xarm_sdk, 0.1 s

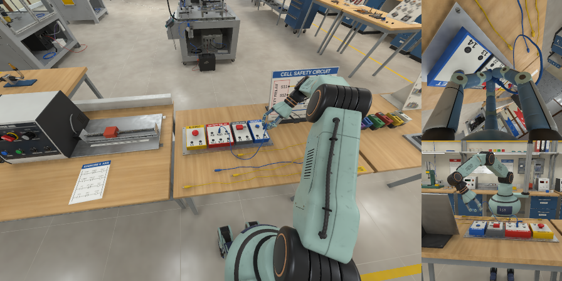R 516 -177 131, -16 57 -81, -22 78 59, 5, tips 0 -8 143, 12 2 144, -11 4 144. Base. Camera 45 199 715, 58 -8 -81, -14 -99 0
arm.set_servo_cartesian([515.6, -176.9, 131.3, 143.7, 0.0, -164.1])
arm.set_gripper_position(33)
arm.move_thumb(0.0, -8.2, 142.7)
arm.move_index(11.9, 2.2, 144.2)
arm.move_middle(-11.2, 3.8, 144.0)
base.move(0.0, 0.0, 0.0)

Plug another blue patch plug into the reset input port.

arm.set_servo_cartesian([518.7, -169.7, 103.7, 140.6, 0.3, -166.1])
arm.set_gripper_position(0)
arm.move_thumb(0.0, -6.3, 142.3)
arm.move_index(1.7, -0.3, 139.3)
arm.move_middle(-2.2, 1.2, 139.7)
